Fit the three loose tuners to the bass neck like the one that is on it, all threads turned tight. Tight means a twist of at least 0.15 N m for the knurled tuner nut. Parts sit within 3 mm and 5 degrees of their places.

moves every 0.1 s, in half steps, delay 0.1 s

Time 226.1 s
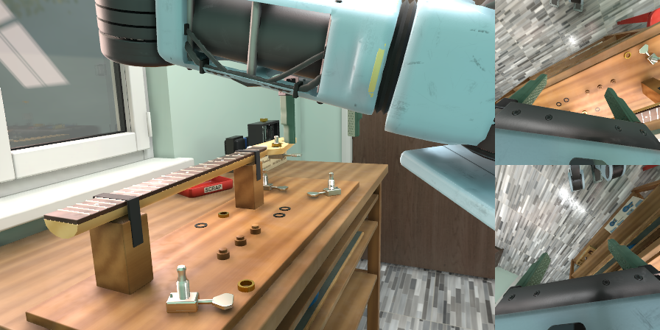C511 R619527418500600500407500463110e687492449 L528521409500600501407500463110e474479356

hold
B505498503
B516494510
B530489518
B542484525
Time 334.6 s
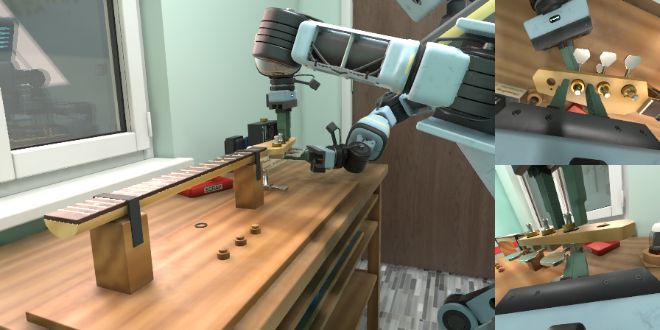C511 R522545522402489486486500599000e624521583 L524534522500600501470501405032e517478445

L502498499500392500500e507482501
L502498499500394500500
L502498499500392500500e509480500
L502500499500400500500
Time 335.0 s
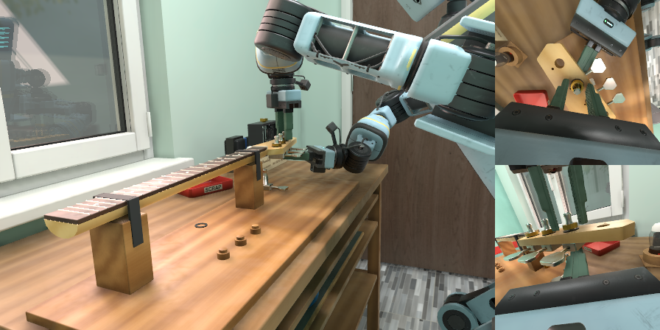C511 R522545522402489486486500599000e624521583 L524534522500600500549500413032e518474445

L502500499500438500500
hold
hold
hold
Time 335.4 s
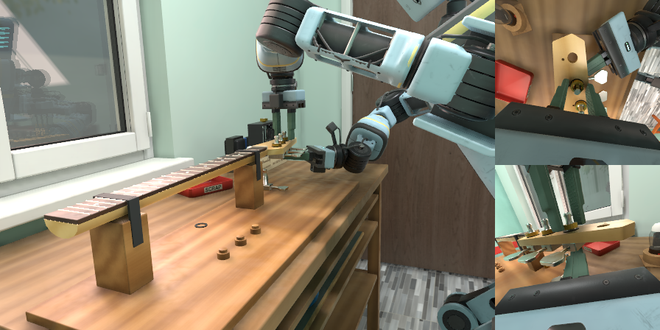C511 R522545522402489486486500599000e624521583 L524535522500600500578500437032e520472445

hold
L502498499502522499467
L502498499502548499500
L502500499500576500500e497506499
L502500499500598500500
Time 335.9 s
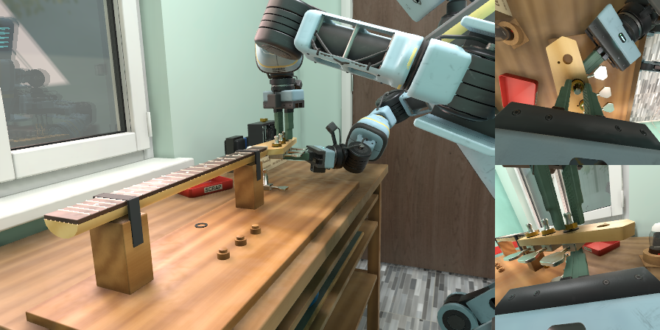C511 R522545522402489486486500599000e624521583 L524534522501600501560501420023e519473445

L502500499501606502500
L502500499501608502500
L502500499500608500500e495514498
L502500499500608500500
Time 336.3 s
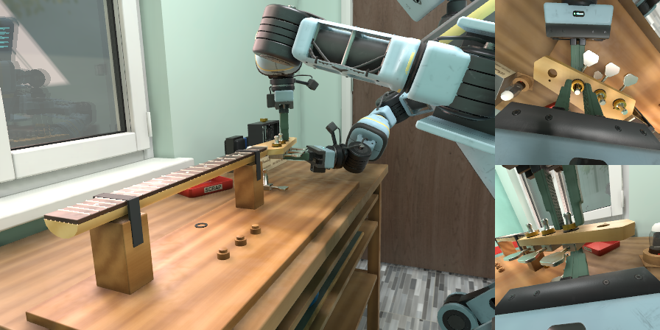C511 R522545522402489486486500599000e624521583 L524534522500600501484501401022e517476445

L500500500500608500500
L500500500502608499500e494516496
L500500500503608501500
L500500500503608501500e496512500
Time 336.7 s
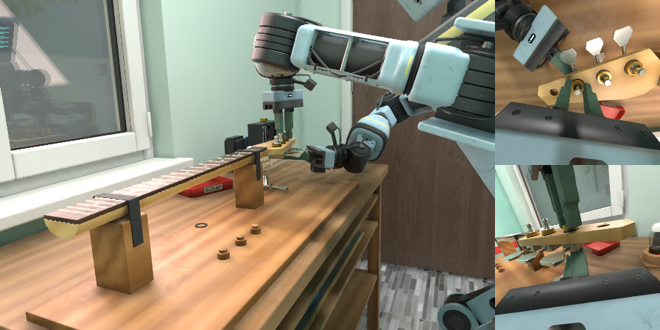C511 R522545522402489486486500599000e624521583 L524534522500600501417501444022e516480445

L500500500500608500500
L500500500500608500500
L501500502502608499500e498508501
L503500501503608501500
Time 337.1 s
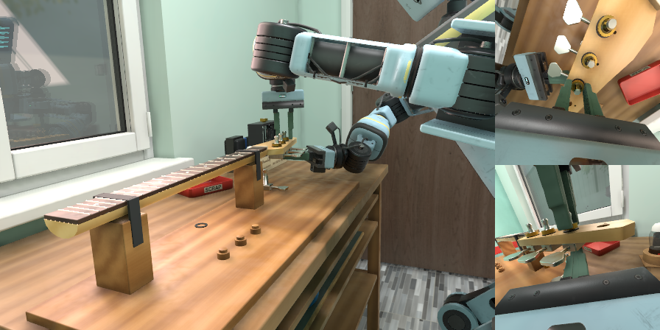C511 R522545522402489486486500599000e624521583 L524535522501600501403500523022e515483445

L503500501503608501500
L503500501500608500500
L503500501501608502500e500506504
L503500501503606501500
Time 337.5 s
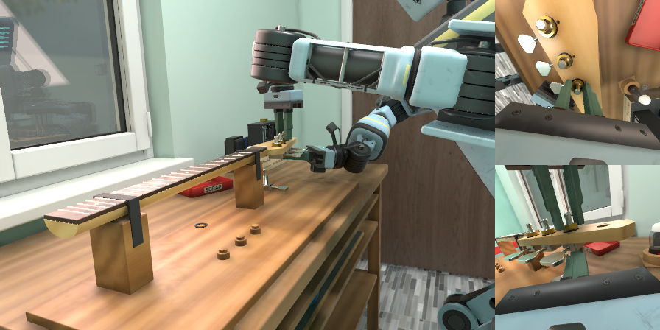C511 R522545522402489486486500599000e624521583 L524535522501600501450500587022e515486445

L503500501502606499500
L503500501500608500500e499508498
L503500501503608501500
L504500500503608501500
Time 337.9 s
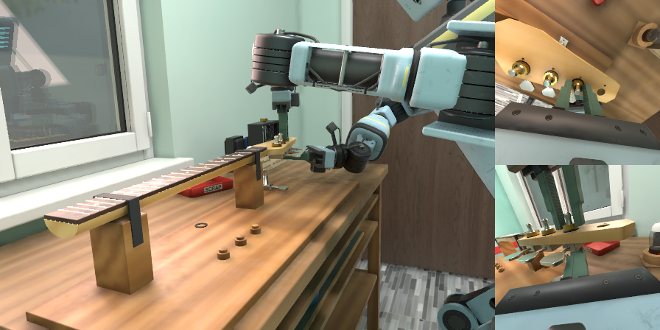C511 R522545522402489486486500599000e624521583 L524535522500600500529499596022e515487446

L504500500502608499500e496508502
L504500498500608500500
L504500498500608500500e499504498
L504500498502602499500
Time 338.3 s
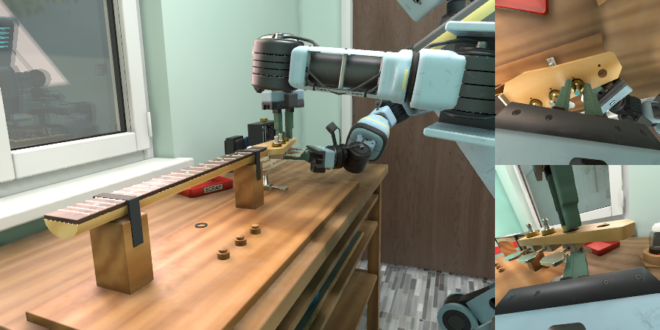C511 R522545522402489486486500599000e624521583 L524535522500600501590500544022e514489446

L504500498500562500500
L504500498500522500500
hold
hold
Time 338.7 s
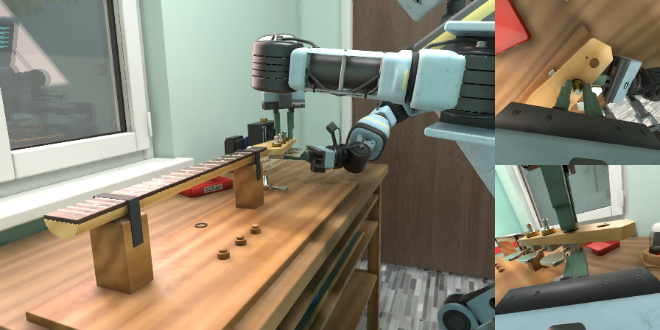C511 R522545522402489486486500599000e624521583 L524535522500600501600500507022e514490446

L502500499499476498510
L502500499499450498500
L502500499500422500500e500492500
L502500499500402500500
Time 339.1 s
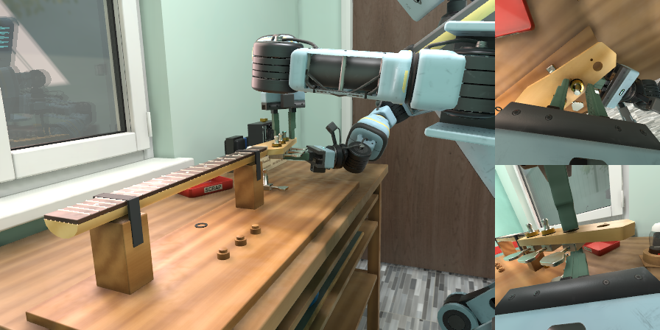C511 R522545522402489486486500599000e624521583 L524535522501600501595499532032e514490446

L502498499500394500500e502490495
L500498500500392500500
L499498498500392500500
L501500497499392498500e502488499
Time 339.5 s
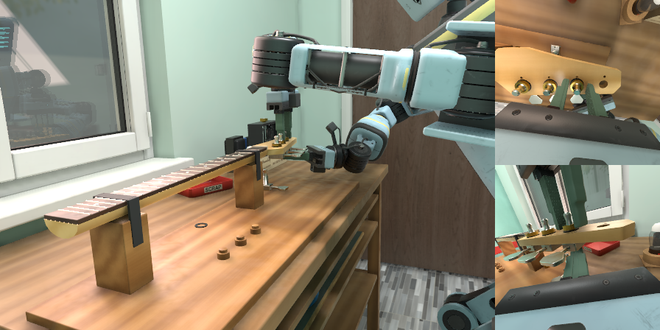C511 R522545522402489486486500599000e624521583 L524535522500600501543499590032e514488446

L502498499499390498500
L502498499498392501500
L502498499498392501500e504488503
L502500499500392500500
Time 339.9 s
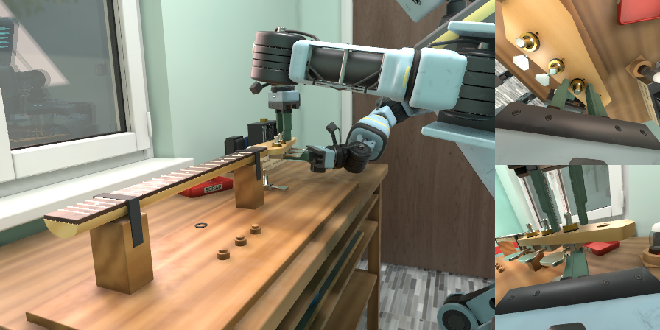C511 R522545522402489486486500599000e624521583 L524535522500600501462499593032e515486445

L502500499500392500500
L502500499499392498500e503490501
L502498499500390500500
L502498499500390500500e504484498
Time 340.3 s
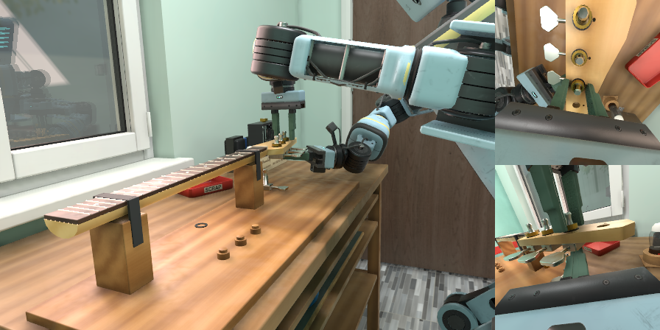C511 R522545522402489486486500599000e624521583 L524535522501600501407500536032e515484445

L500498500500392500500
L502498499500394500500
L502500499499392498500e504486498
L501500497499390498500
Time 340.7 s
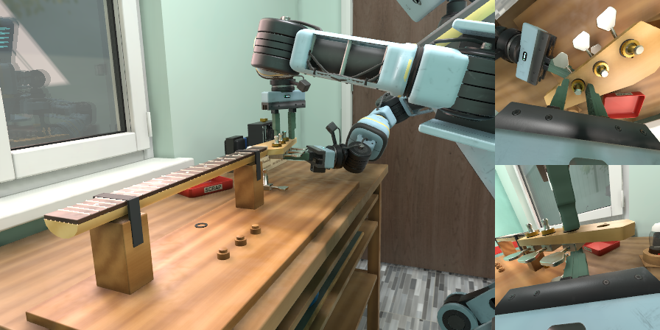C511 R522545522402489486486500599000e624521583 L524535522500600501410501456032e516482445

L502498499500390500500e506480499
L502498499500392500500
L502498499500392500500
L502498499500392500500e506482499
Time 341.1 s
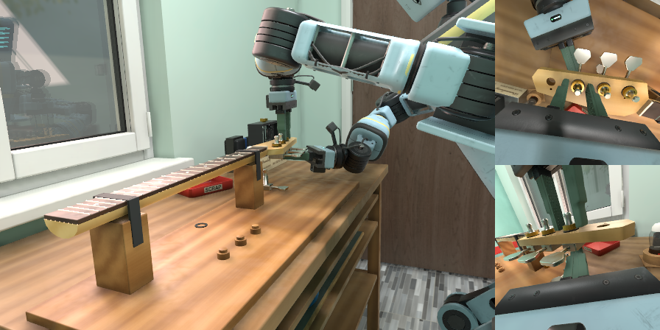C511 R522545522402489486486500599000e624521583 L524535522500600501472501404032e517478445

L502498499500392500500
L502498499500392500500
L502500499499392498500e508482503
L502500499499400498500
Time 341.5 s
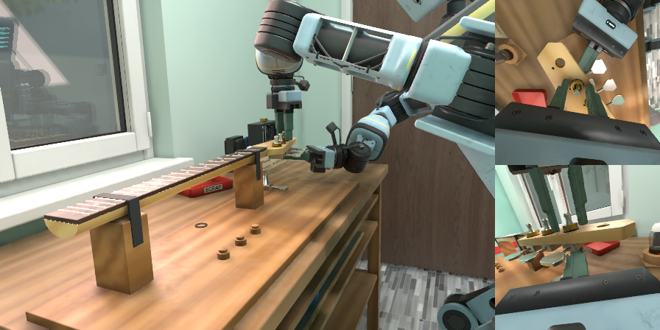C511 R522545522402489486486500599000e624521583 L524535522500600501551500414032e518474445

L500498500500438500500
L500500500501478502500
hold
L502498499
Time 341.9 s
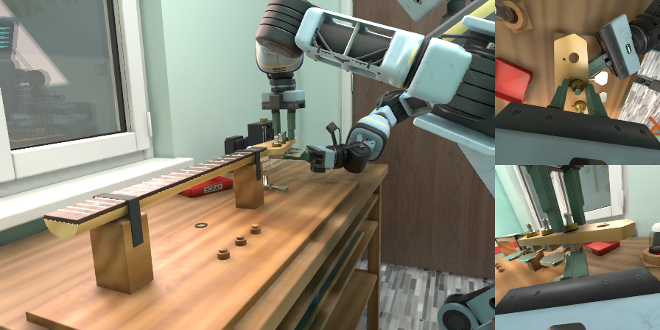C511 R522545522402489486486500599000e624521583 L524535522500600501580500440032e519472445

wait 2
L502498499500524500467
L502500499500550500500
L502500499500576500500e496510502
L502500499500598500500
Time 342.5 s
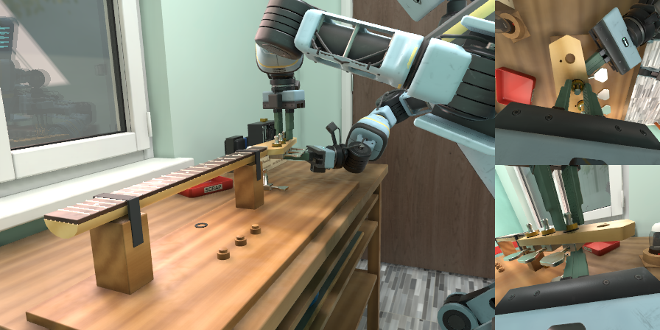C511 R522545522402489486486500599000e624521583 L524535522500600501568501426023e519473445

L502500499500608500500
L502500499500608500500e493518499
L502500499500608500500
L500500500500608500500e495516498
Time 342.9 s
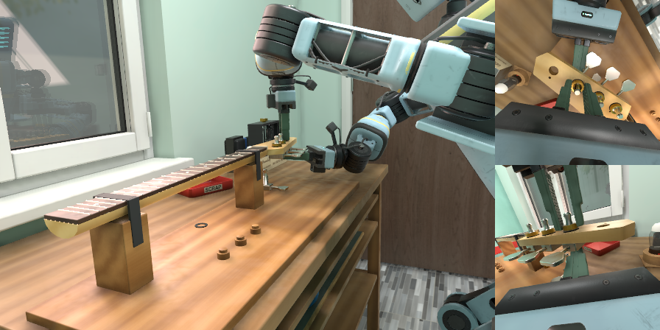C511 R522545522402489486486500599000e624521583 L524535522500600501496501400022e517477445

L500500500502608499500
L500500500503608501500e495512498
L500500500503610501500
L500500500503610501500e496512500
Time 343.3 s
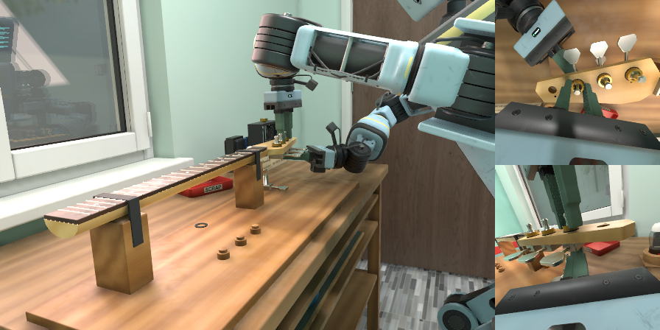C511 R522545522402489486486500599000e624521583 L524535522500600501424501434022e516480445

L500502500500608500500
L500502500500608500500
L501502502503608501500e497508499
L501502502503606501500
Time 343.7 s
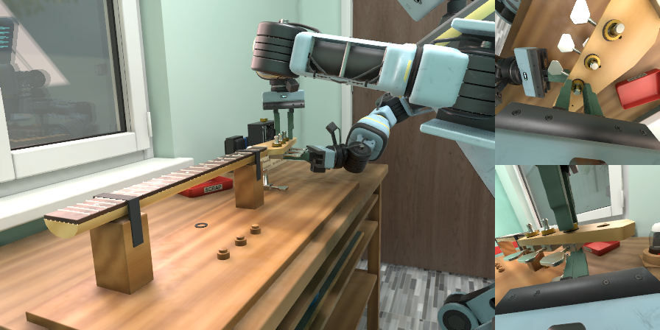C511 R522545522402489486486500599000e624521583 L524535522501600501401500512022e515483445

L503502501501608502500
L503502501501610502500
L503502501500610500500e499508498
L503502501502608499500
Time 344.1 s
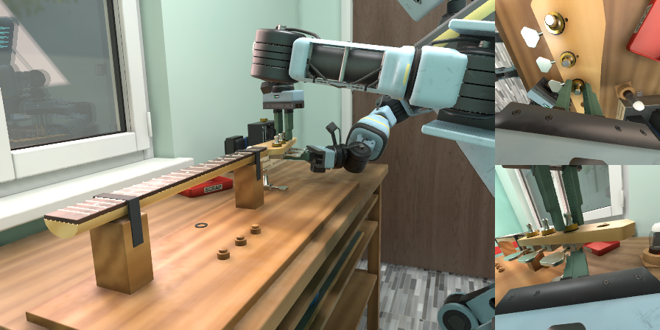C511 R522545522402489486486500599000e624521583 L524535522500600501441500581022e515486445

L503502501503608501500
L503502501503608501500e498508501
L503502501501610502500
L503502501501610502500
